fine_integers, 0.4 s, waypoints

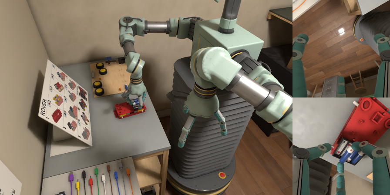R 426 -56 62, 0 0 -100, 7 -100 0, 52, tips 0 -33 146, 31 16 146, -31 16 146. L 333 370 313, 0 0 -100, 0 -100 0, 142, tips 0 82 147, 71 -41 147, -71 -41 147. Base. Camera 596 734 825, -20 -72 -67, -96 28 -2
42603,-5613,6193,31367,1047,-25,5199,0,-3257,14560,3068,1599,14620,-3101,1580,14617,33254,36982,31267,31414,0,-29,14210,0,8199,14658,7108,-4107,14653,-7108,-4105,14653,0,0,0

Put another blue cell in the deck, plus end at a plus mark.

42625,-5615,5555,31360,1047,-15,3757,0,-3233,14553,2531,1480,14502,-2551,1495,14477,33262,36973,31268,31422,1,-13,14210,0,8201,14656,7108,-4107,14653,-7109,-4105,14653,1,-3,1
